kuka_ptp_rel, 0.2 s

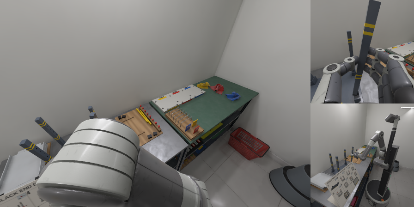R joints -78 26 -6 122 -120 89 -145, 463 395 285, 98 -11 -15, -12 -99 -5, 14, tips 0 -21 176, 30 21 177, 0 17 178, -30 13 178. Torso joints 786. Base. Camera 23 138 806, 75 -17 -64, -22 -97 0

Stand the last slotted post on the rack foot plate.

PTP_REL {A1 -1.95, A2 -0.44, A3 -0.25, A4 1.72, A5 -4.00, A6 -0.87, A7 -2.73}
GRIP(0.2)
